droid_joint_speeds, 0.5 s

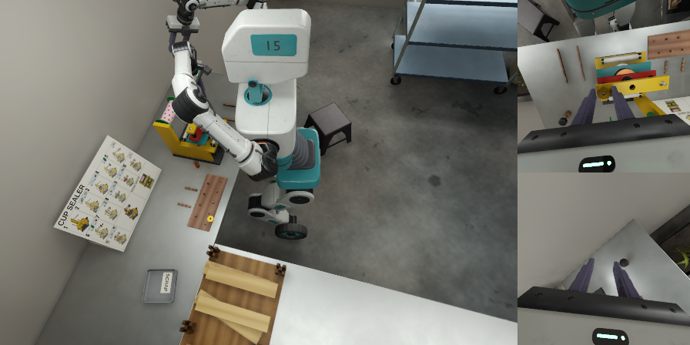R joints -24 110 51 108 -81 82 -86, 484 -382 311, 50 -1 -86, -75 -49 -44, 46. L joints 141 -11 -110 79 -34 79 63, 339 -117 258, 0 1 -100, 20 98 1, 37. Torso joints 251. Base. Camera -50 710 1209, 11 -45 -89, -99 -6 -9

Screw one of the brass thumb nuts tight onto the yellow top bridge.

[0.00, 0.00, 0.00, 0.00, 0.00, 0.00, 0.00, 0.64, 0.18, -0.06, -0.20, 0.01, 0.28, -0.11, 1.88, 0.71, 0.000, 0.000, 0.000, 0.000]
